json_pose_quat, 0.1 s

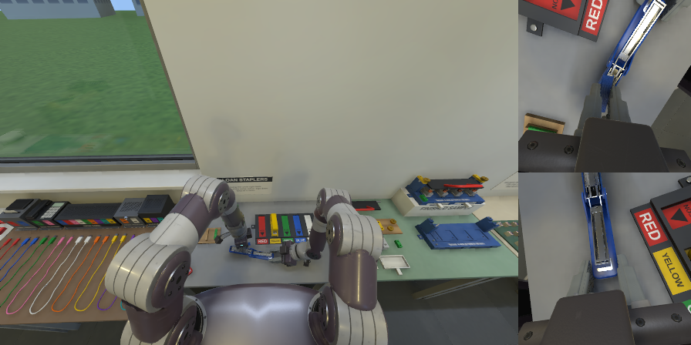R 329 -76 19, 13 71 -69, 98 -17 1, 33. L 361 57 92, 3 -10 -99, -99 -15 -1, 13. Base. Camera 23 -3 889, 71 -2 -70, -3 -100 0
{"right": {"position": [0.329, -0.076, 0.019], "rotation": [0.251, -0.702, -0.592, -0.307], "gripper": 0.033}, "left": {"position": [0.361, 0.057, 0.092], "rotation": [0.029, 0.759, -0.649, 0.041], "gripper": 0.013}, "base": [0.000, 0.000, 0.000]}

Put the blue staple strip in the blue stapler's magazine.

{"right": {"position": [0.329, -0.076, 0.017], "rotation": [0.249, -0.701, -0.593, -0.308], "gripper": 0.023}, "left": {"position": [0.346, -0.003, 0.088], "rotation": [0.043, 0.682, -0.729, 0.046], "gripper": 0.011}}
